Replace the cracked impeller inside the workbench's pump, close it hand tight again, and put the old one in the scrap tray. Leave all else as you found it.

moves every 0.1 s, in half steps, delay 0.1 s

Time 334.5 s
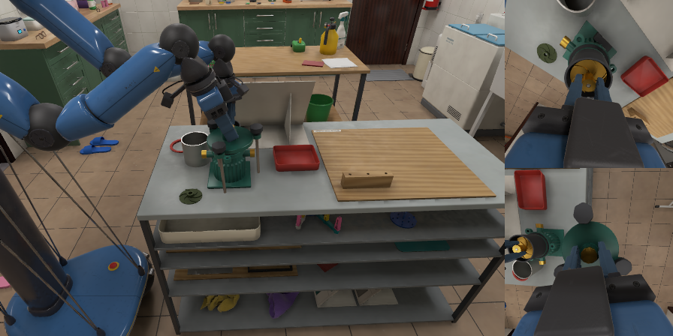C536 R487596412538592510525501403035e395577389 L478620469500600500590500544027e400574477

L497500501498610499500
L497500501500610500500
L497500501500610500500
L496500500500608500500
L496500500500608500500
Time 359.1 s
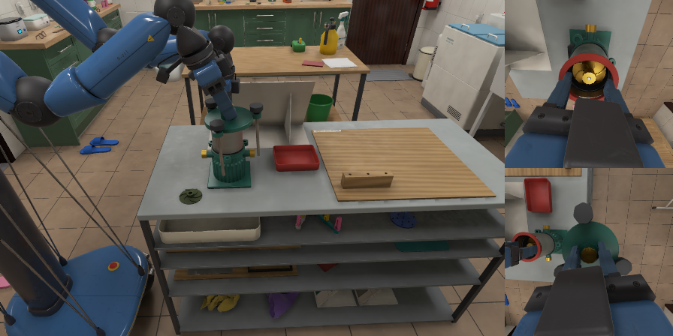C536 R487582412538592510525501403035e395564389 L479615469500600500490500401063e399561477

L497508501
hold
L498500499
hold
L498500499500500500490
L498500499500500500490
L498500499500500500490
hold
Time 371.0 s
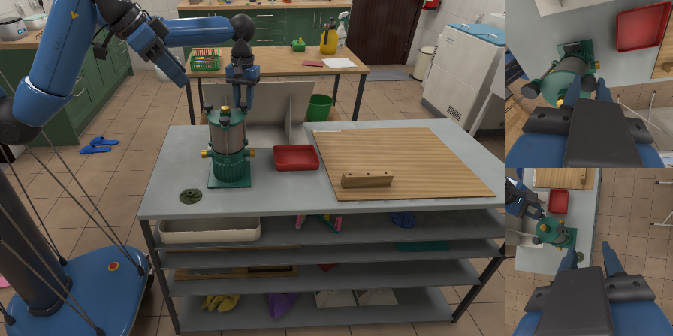C536 R462562414554582517530500405048e380574388 L492609478500600500595500469031e412546480

L500502500500566500500
L500502500500594500500
L500502500500606500500
L500502500500610500500
L500502500498610499500
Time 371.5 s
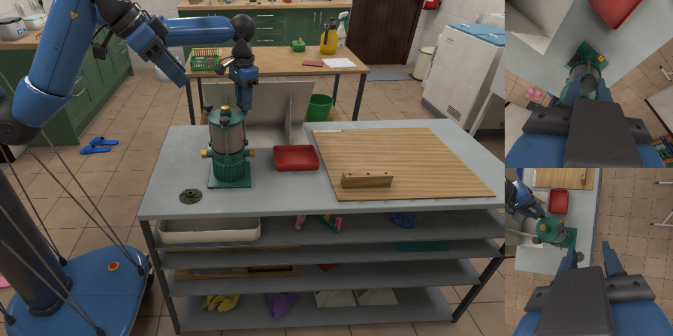C536 R462562414554582517530500405048e380574388 L493609478500600500545500411031e413545480

L500502500498608499500
L499502502498610499500
L499502502498610499500
L499502502498608499500
L499502502500608500500
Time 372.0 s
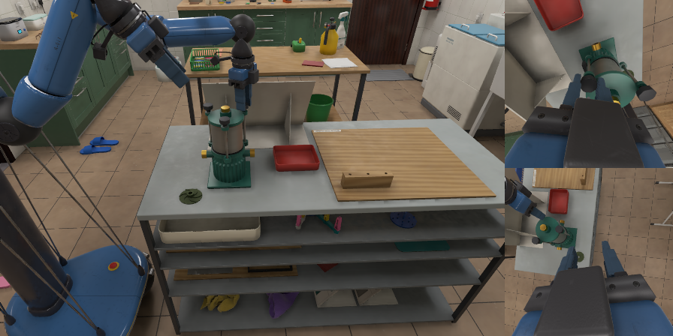C536 R462562414554582517530500405048e380574388 L493609478500600500445500416031e413545480

L499502502500610500500
L499502502500610500500
L499502502500610500500
L499502502500608500500
L499502502500608500500
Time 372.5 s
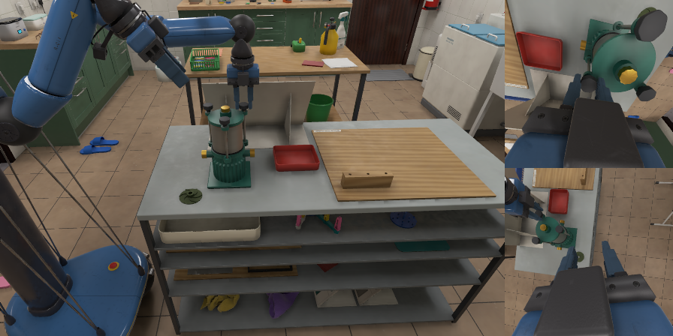C536 R462562414554582517530500405048e380574388 L492609478500600500400500505031e413545480

L499502502500610500500
L501502503500610500500
L501502503500606500500
L501502503500592500500
L501502503500572500500
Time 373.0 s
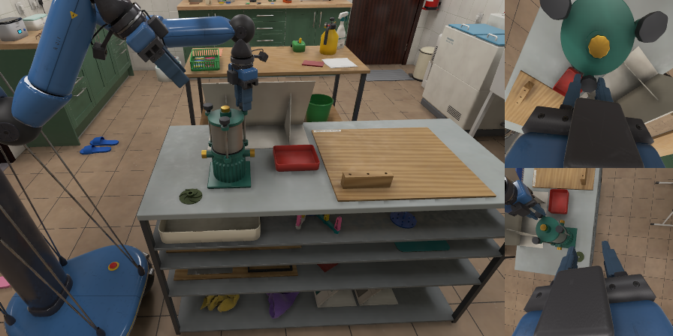C536 R462562414554582517530500405048e380574388 L492609478500600500452500588031e413545480

L502502501500540500500
hold
hold
L502502501500500500515
L502502501500500500513
hold
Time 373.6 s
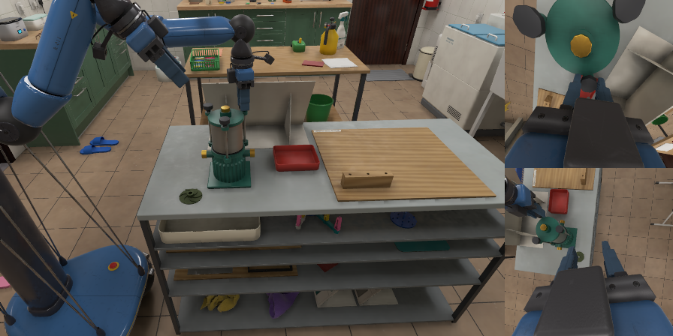C536 R462562414554582517530500405048e380574388 L492609478500600500476500597031e413545480

hold
hold
L500498500
L497496501500492500500
L497498501500452500500
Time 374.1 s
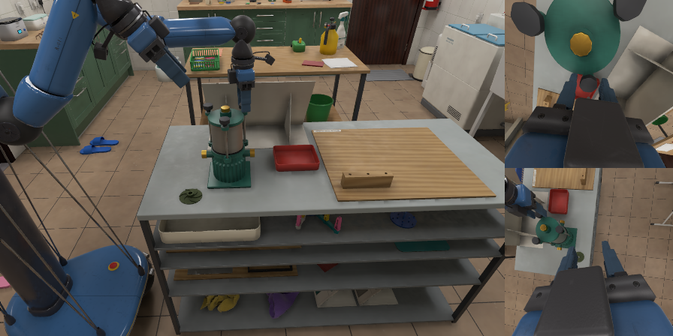C536 R462562414554582517530500405048e380574388 L493610478500600500475500597044e413545480

L498500499500412500500
L500500500500394500500
L500498500500392500500
L500498500500392500500
L500500500500390500500
